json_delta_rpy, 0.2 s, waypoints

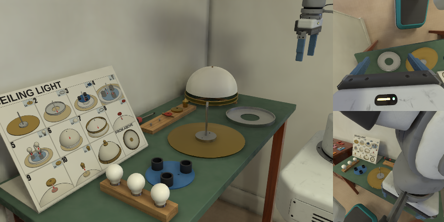R 309 -362 290, 0 0 -100, 0 100 0, 110. Base. Camera -10 744 497, 61 -70 -37, -76 -65 -1

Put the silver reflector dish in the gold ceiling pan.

{"arm": {"position": {"x": 23.7, "y": 12.4, "z": -34.2}, "rotation": {"roll": 0.0, "pitch": 0.0, "yaw": 2.5}, "grip": 0.75}, "base": {"forward": 0.1, "left": 0.0, "turn_left": 0.0}}
